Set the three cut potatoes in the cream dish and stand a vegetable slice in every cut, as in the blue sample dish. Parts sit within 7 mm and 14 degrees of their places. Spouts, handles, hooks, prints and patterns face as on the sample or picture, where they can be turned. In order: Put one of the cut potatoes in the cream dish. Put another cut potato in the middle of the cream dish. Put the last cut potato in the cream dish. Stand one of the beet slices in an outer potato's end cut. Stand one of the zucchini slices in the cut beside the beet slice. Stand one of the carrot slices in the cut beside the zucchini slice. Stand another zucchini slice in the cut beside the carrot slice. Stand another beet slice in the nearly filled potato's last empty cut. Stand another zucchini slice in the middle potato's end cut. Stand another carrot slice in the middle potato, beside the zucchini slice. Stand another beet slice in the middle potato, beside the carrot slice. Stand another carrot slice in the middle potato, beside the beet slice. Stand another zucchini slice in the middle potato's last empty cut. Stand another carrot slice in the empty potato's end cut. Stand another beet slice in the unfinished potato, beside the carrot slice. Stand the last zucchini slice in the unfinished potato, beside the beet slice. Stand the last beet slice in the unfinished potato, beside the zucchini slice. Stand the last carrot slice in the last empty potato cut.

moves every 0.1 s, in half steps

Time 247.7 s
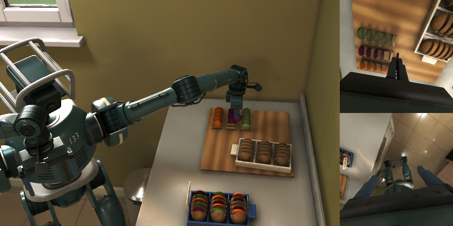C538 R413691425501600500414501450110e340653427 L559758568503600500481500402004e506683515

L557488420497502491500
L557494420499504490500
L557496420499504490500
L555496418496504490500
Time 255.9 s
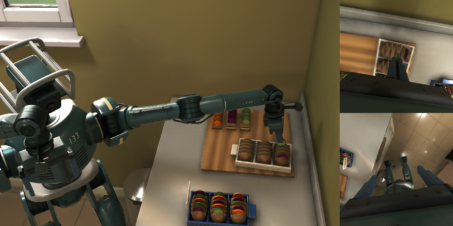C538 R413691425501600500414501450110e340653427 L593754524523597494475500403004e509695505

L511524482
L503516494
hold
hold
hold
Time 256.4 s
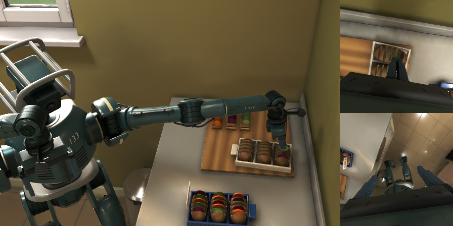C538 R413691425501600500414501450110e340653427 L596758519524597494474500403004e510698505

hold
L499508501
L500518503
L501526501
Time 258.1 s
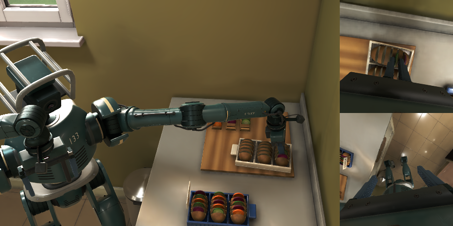C538 R413691425501600500414501450110e340653427 L596765519524597494474500403012e511701504

L500498500
L500490500
L497478503
L484468515
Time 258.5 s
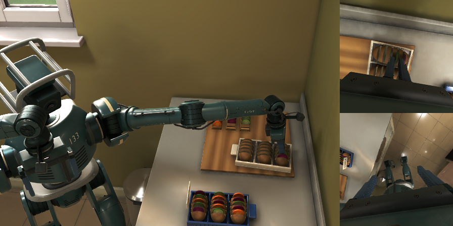C538 R414691425501600500414501450110e340653427 L595763520524597494474500403012e510700504

L469466531501500501500
L452478548501498504500
L435494563501496507500e483454499
L431502570501496510500e484458507
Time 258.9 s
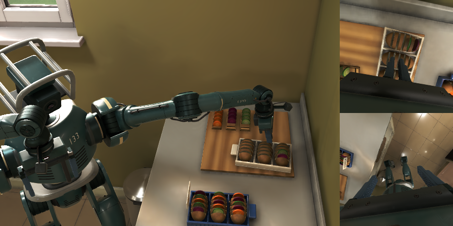C538 R413691425501600500414501450110e340653427 L583759532520598495476500403012e506690503

L430504571502498511500
L430506571504498510500
L428508570504496510500
L430506568502496511500
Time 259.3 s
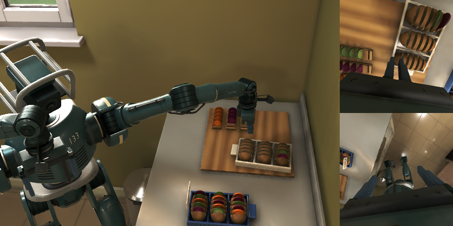C538 R413691425501600500414501450110e340653427 L568760548513599497478500402012e504683505

L431506570502496511500
L430506571501496510500
L430506571501498510500
L431506570504498510500
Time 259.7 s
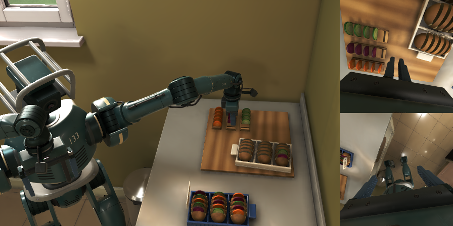C538 R413691425501600500414501450110e340653427 L552761564506600499480500402012e504680510

L431510567504496510500
L435520563503496509500
L446532556501498507500
L466540534
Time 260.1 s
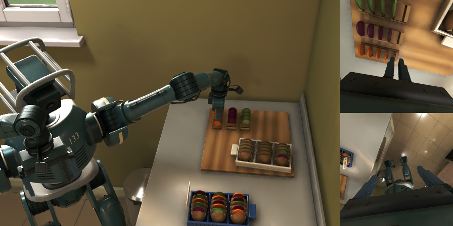C538 R413691425501600500414501450110e340653427 L539767577500600500482500402012e505680517

L485540514
L497534503
L500526500
L500514500
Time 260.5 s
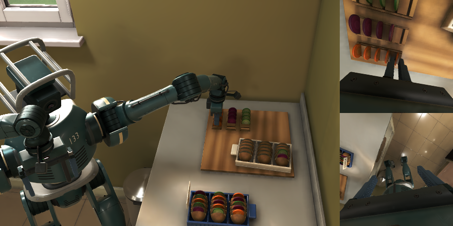C538 R413691425501600500414501450110e340653427 L539774577500600500482500402012e507683519

hold
hold
hold
L501500499500500500497
hold
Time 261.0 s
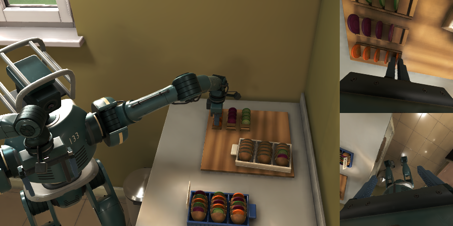C538 R413691425501600500414501450110e340653427 L539774577500600500482500402008e507683520

L500500500500500500497
hold
hold
hold
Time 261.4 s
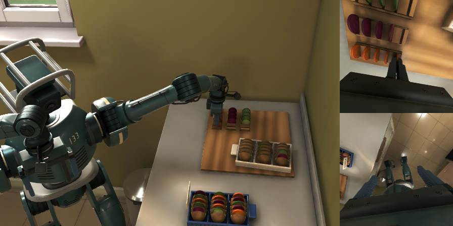C538 R413691425501600500414501450110e340653427 L539774577500600500482500402004e507683520

L500500500500500500497
hold
hold
L500500500500500500505
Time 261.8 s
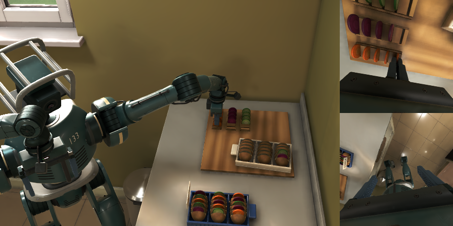C538 R413691425501600500414501450110e340653427 L539774577500600500482500402004e507683520

L500494500
L500486500
L501470499
L504454496
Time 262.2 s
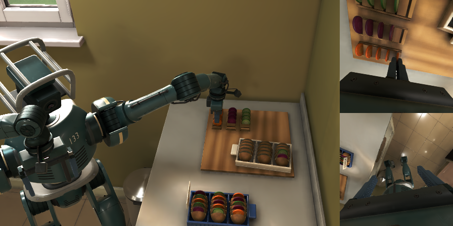C538 R413691425501600500414501450110e340653427 L539771577500600500482500402004e506682519

L518442484500500497500
L537436466499502496500
L557446450499504493500
L570468437497504491500
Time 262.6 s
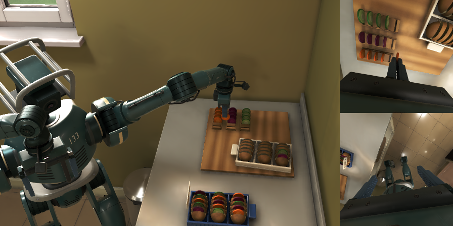C538 R413691425501600500414501450110e340653427 L548757569504600500480501402004e503678513

L576486432496502490500
L577494431498502489500
L576496429499504490500
L576496429499504490500
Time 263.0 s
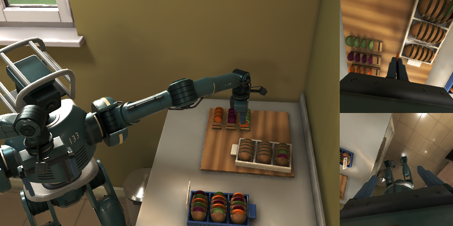C538 R413691425501600500414501450110e340653427 L565755553511599498478501402004e503680508

L579496429498504489500
L577496431496504490500
L577496431496502490500
L577496431498502489500
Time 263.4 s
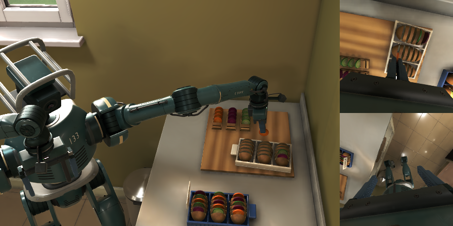C538 R413691425501600500414501450110e340653427 L580754539517598496476500403004e506686506

L576498432498504489500
L572502436497504491500
L556512451497502494500
L531524474
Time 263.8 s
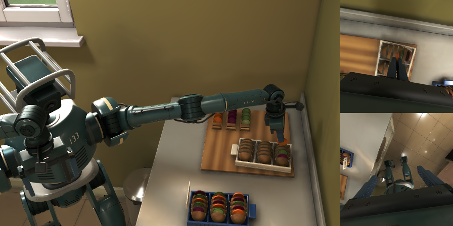C538 R413691425501600500414501450110e340653427 L595755525523597494474500403004e510696508

L512522489
L503510497
hold
hold
hold
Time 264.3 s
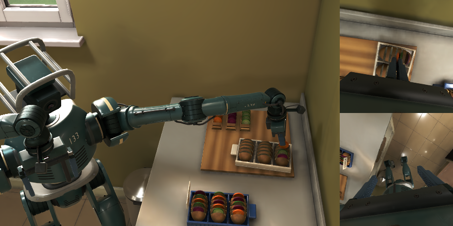C538 R413691425501600500414501450110e340653427 L596758524524597494474500403004e511698508

L501508501
L501516501
L501524501
L500528500
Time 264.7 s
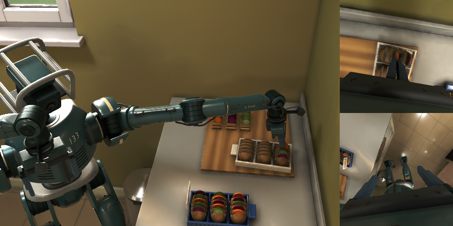C538 R413691425501600500414501450110e340653427 L597761524523597494474500403004e511700508

L500526500
L500520500
hold
L500504500
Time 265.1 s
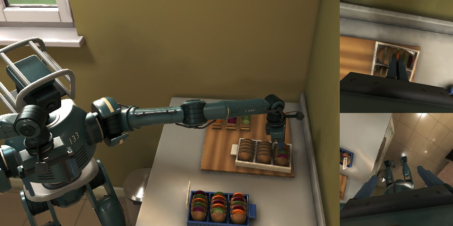C538 R413691425501600500414501450110e340653427 L597765524523597494474500403004e512702508

L499500499
hold
hold
L501500501500500500510
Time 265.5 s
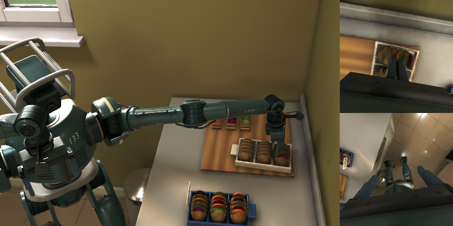C538 R413691425501600500414501450110e340653427 L596765524524597494474500403004e512702508

L501500501500500500508
hold
hold
hold
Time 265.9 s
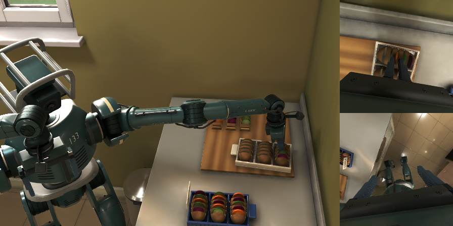C538 R413691425501600500414501450110e340653427 L596765524524597494474500403012e512702508

hold
L499498499
L499488499
L498478504
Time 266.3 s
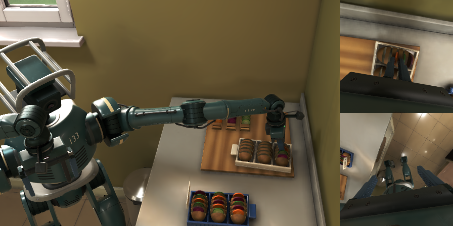C538 R413691425501600500414501450110e340653427 L596764524524597494474500403012e512701508

L491470522
L479468542501498504500
L467480564503496509500
L460498583502496511500
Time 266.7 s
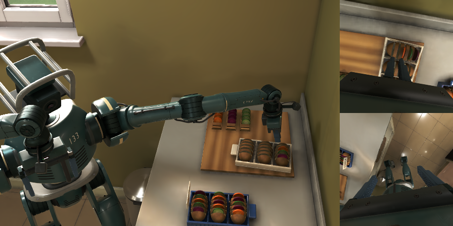C538 R413691425501600500414501450110e340653427 L592758532521598495476500403012e511696510

L457506592504496513500
L454508592504496513500
L454508589502496511500
L456508590502494511500
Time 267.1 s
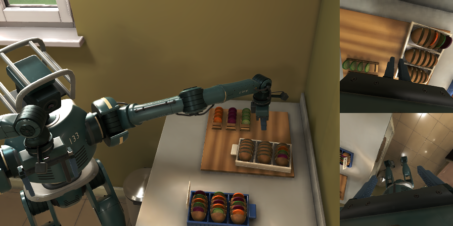C538 R413691425501600500414501450110e340653427 L584760550513599497478500402012e511694517

L456510590502494514500
L456512590502496514500
L460522583502496511500
L465532571503498509500
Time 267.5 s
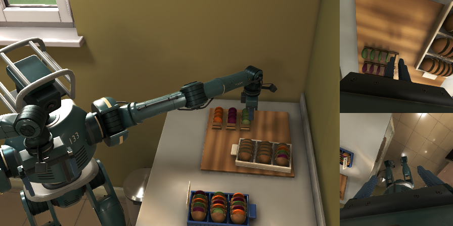C538 R413691425501600500414501450110e340653427 L574763571503600499482500402012e513697528

L477540546503498506500
L491542519
L498536504
L500526500
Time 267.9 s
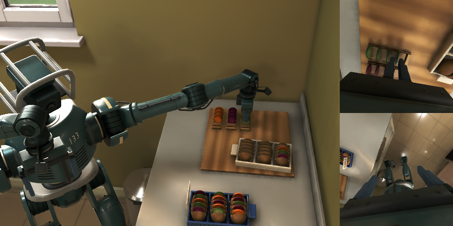C538 R413691425501600500414501450110e340653427 L570771579500600500483500401012e514701532

L500514500
L500504500
hold
hold
hold
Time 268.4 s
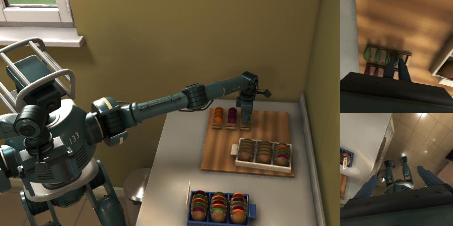C538 R413691425501600500414501450110e340653427 L570774579500600500483500401012e514702532

L499500499500500500497
hold
L501500499500500500497
L501500499
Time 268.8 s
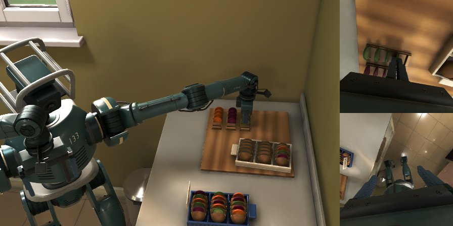C538 R413691425501600500414501450110e340653427 L570774579500600500483500401004e514702532

hold
L500498500
L500492500
L500482500
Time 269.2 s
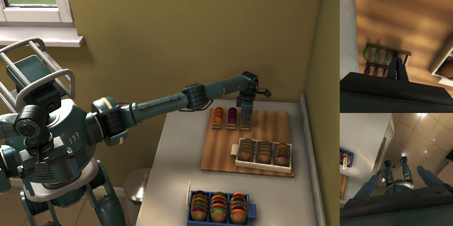C538 R413691425501600500414501450110e340653427 L570773578500600500483500401004e514702532

L501468499
L503458494
L511444479499502496500
L521438461499504493500
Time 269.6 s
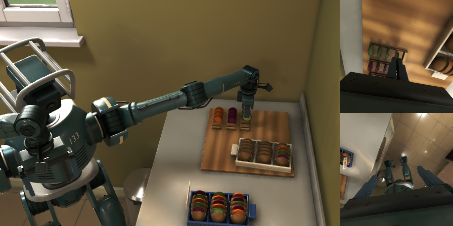C538 R413691425501600500414501450110e340653427 L571766577500600500483500401004e513697530

L532450440499504490500
L542468425498504489500
L547482418496504487500
L547490418498504486500
